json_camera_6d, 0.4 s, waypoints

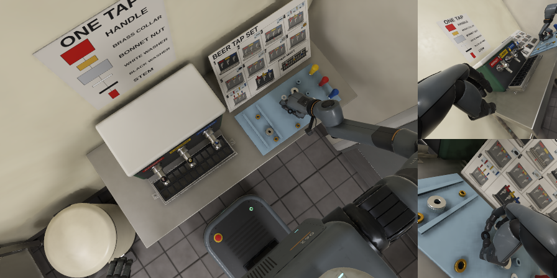R 325 -115 1328, 0 19 98, -71 -69 13, 7, tips 17 29 108, 25 60 109, 6 44 65, -13 41 57. L -261 413 1070, 6 -36 93, -6 93 36, 22, tips 17 -27 123, 25 -66 124, 6 -66 125, -14 -66 121. Base. Camera 2107, 0 -19 -98
{"right": {"position": [0.325, -0.115, 1.328], "rotation": [-0.702, 0.699, -0.133, -0.712, -0.690, 0.130], "gripper": 0.007, "thumb": [0.017, 0.029, 0.108], "index": [0.025, 0.060, 0.109], "middle": [0.006, 0.044, 0.065], "ring": [-0.013, 0.041, 0.057]}, "left": {"position": [-0.261, 0.413, 1.070], "rotation": [0.997, 0.077, -0.030, -0.061, 0.930, 0.364], "gripper": 0.022, "thumb": [0.017, -0.027, 0.123], "index": [0.025, -0.066, 0.124], "middle": [0.006, -0.066, 0.125], "ring": [-0.014, -0.066, 0.121]}, "base": [0.000, 0.000, 0.000]}

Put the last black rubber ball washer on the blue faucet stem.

{"right": {"position": [0.283, -0.102, 1.268], "rotation": [-0.701, 0.701, -0.131, -0.713, -0.689, 0.129], "gripper": 0.000, "thumb": [0.018, 0.033, 0.106], "index": [0.025, 0.055, 0.107], "middle": [0.006, 0.045, 0.064], "ring": [-0.013, 0.043, 0.056]}, "left": {"position": [-0.261, 0.414, 1.070], "rotation": [0.997, 0.077, -0.029, -0.061, 0.930, 0.364], "gripper": 0.023, "thumb": [0.017, -0.027, 0.123], "index": [0.025, -0.066, 0.124], "middle": [0.006, -0.066, 0.125], "ring": [-0.014, -0.066, 0.121]}, "base": [0.000, 0.000, 0.000]}
